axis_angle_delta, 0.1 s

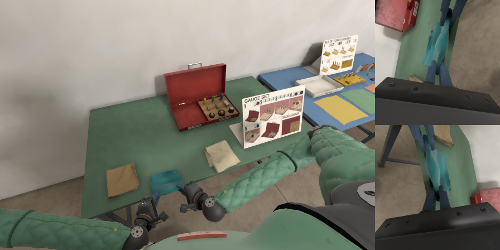R 399 -50 38, 70 49 -52, 58 5 82, 10. L 389 60 40, 77 -36 -52, -58 -5 -82, 10. Base. Head -14 49. Camera 135 -20 795, 64 -16 -75, -25 -97 0

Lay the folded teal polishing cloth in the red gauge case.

right position: 0.8 0.0 2.8; rotation: -0.11 0.99 0.00 7.0; gripper: 0.6
left position: 0.9 0.1 2.8; rotation: -0.11 0.99 0.07 7.1; gripper: 0.6
base: 0.0 0.0 0.0
